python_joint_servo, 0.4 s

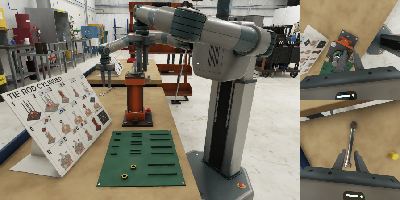R joints 110 82 -125 95 -89 74 -29, 483 -627 45, 0 0 -100, -66 76 0, 34. L joints 98 3 -80 101 -80 99 -165, 476 -106 252, 0 0 -100, -100 -9 0, 22. Torso joints 636. Base. Camera 963 745 430, -50 -80 -33, -85 53 1
right.servo_j([1.912, 1.434, -2.183, 1.658, -1.547, 1.290, -0.508])
right.gripper.move(0.034)
left.servo_j([1.713, 0.048, -1.388, 1.759, -1.398, 1.729, -2.885])
left.gripper.move(0.022)
torso.move(0.636)
base.move(0.000, 0.000, 0.000)

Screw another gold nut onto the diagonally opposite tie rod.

right.servo_j([1.911, 1.434, -2.184, 1.659, -1.548, 1.289, -0.507])
left.servo_j([1.809, 0.064, -1.501, 1.763, -1.327, 1.602, -1.875])
left.gripper.move(0.031)
torso.move(0.637)
